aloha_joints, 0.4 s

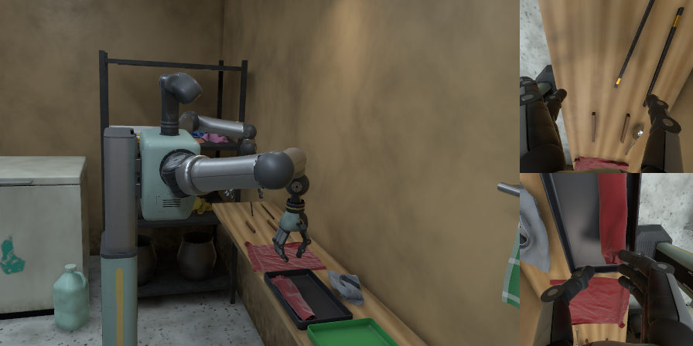R joints 119 60 -112 128 -84 12 -25, 413 -291 117, 0 0 -100, -100 -2 0, 34, tips 0 -27 145, 23 25 147, 0 25 147, -23 25 147. L joints 123 69 -124 106 -83 10 -56, 468 435 97, 1 -1 -100, 100 -1 1, 121, tips 0 71 146, 23 -100 131, 0 -68 148, -23 -101 130. Torso joints 710. Base. Camera -113 -1521 691, 30 93 -23, 95 -30 6
[2.143, 1.207, -2.170, 1.848, -1.447, 0.169, -0.985, 0.96, 0.000, 0.071, 0.146, 0.023, -0.100, 0.131, 0.000, -0.068, 0.148, -0.023, -0.101, 0.130, 2.068, 1.052, -1.963, 2.239, -1.460, 0.216, -0.437, 0.27, 0.000, -0.027, 0.145, 0.023, 0.025, 0.147, 0.000, 0.025, 0.147, -0.023, 0.025, 0.147, 0.710, 0.000, 0.000, 0.000]

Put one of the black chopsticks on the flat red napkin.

[2.123, 1.195, -2.179, 1.803, -1.435, 0.176, -1.042, 0.88, 0.000, 0.065, 0.145, 0.023, -0.102, 0.128, 0.000, -0.062, 0.147, -0.023, -0.102, 0.129, 2.068, 1.052, -1.963, 2.239, -1.460, 0.216, -0.437, 0.27, 0.000, -0.027, 0.145, 0.023, 0.025, 0.147, 0.000, 0.025, 0.147, -0.023, 0.025, 0.147, 0.710, 0.000, 0.000, 0.000]
